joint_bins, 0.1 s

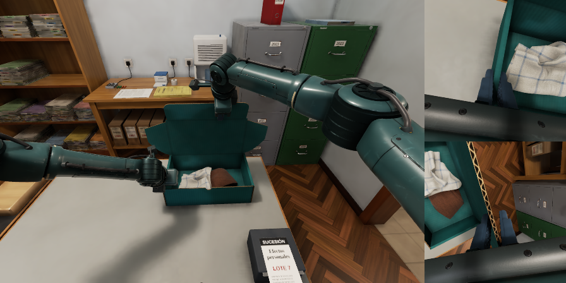R joints 97 6 -95 47 76 -69 -45, 703 -62 294, 51 -1 -86, 86 -1 51, 15. L joints 90 26 -124 88 48 -47 -91, 591 141 82, 57 0 -82, 0 -100 0, 9. Torso joints 473. Base. Head -3 36. Camera 117 -4 597, 81 -4 -58, -5 -100 0

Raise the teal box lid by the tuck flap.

128 128 128 128 128 128 128 0 128 128 128 128 128 128 128 0 128 128 128 128 128 128
